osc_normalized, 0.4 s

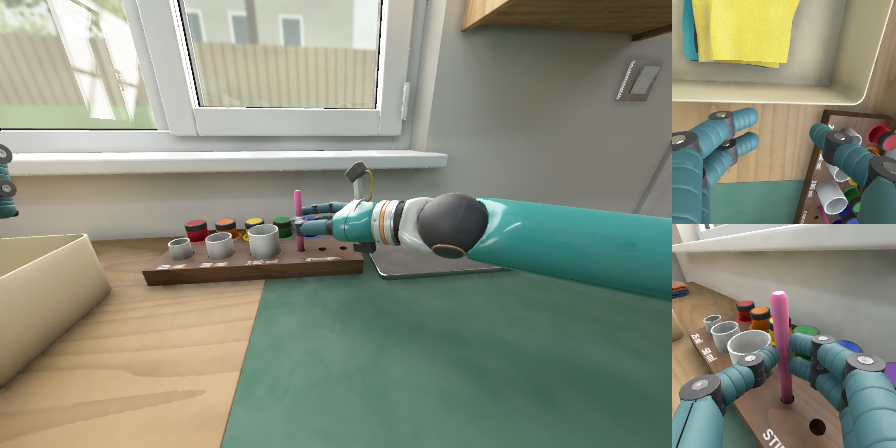R 570 -40 94, 72 67 -18, 68 -73 -1, 7, tips 0 -13 145, 12 12 146, -12 11 146. L 446 264 163, 18 -1 -98, 98 0 18, 42, tips 0 30 145, 12 -29 147, -12 -29 147. Base. Head -12 22. Camera 199 -19 233, 91 -19 -37, -21 -98 0

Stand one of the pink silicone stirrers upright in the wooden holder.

[0.001, 0.001, -0.043, 0.000, 0.000, 0.000, 1.00, 0.000, 0.000, 0.000, 0.000, 0.000, 0.000, 0.000, 0.000, 0.000, 0.000, 0.000, 0.000, 0.000, 0.000, 0.000, 0.34, 0.000, 0.000, 0.000, 0.000, 0.000, 0.000, 0.000, 0.000, 0.000, 0.000, 0.000, 0.000, 0.000, 0.000]
